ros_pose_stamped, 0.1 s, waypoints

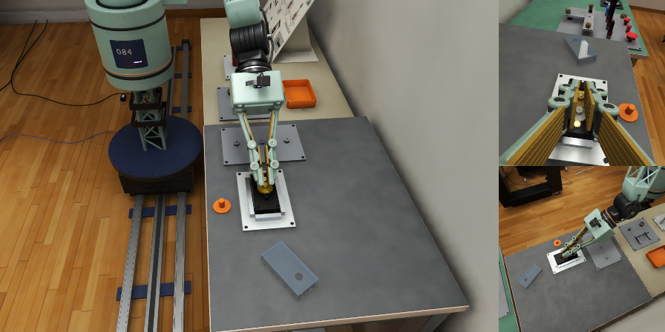R 934 419 72, 83 2 -56, 2 -100 -1, 9. Base. Camera 1499 311 684, -70 9 -71, 11 99 2
pose: {position: {x: 0.9344, y: 0.4192, z: 0.0719}, orientation: {x: -0.883, y: -0.008, z: -0.469, w: 0.008}}
gripper: {position: 0.0092}
base: {forward: 0.0000, left: 0.0000, turn_left: 0.000}

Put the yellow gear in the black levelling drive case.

pose: {position: {x: 0.9344, y: 0.4192, z: 0.0709}, orientation: {x: -0.884, y: -0.008, z: -0.468, w: 0.008}}
gripper: {position: 0.0205}
base: {forward: 0.0004, left: 0.0000, turn_left: 0.000}
